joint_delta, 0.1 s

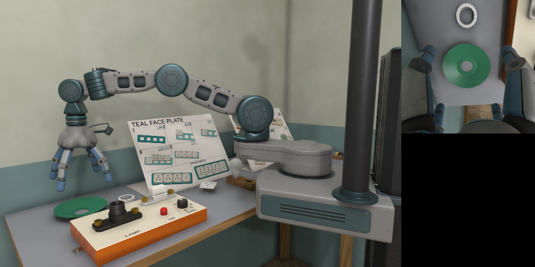R joints 5 -35 59 43 0 77 -77, 686 263 119, 2 1 -100, -31 95 1, 160, tips 0 -93 158, 93 0 157, 0 94 158, -93 0 158. Torso joints 590. Base. Camera -26 831 374, 45 -88 -15, -89 -45 -2

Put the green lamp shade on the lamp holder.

R475533541431507537484500t500500500i500500501m500500500 T501 B500500500
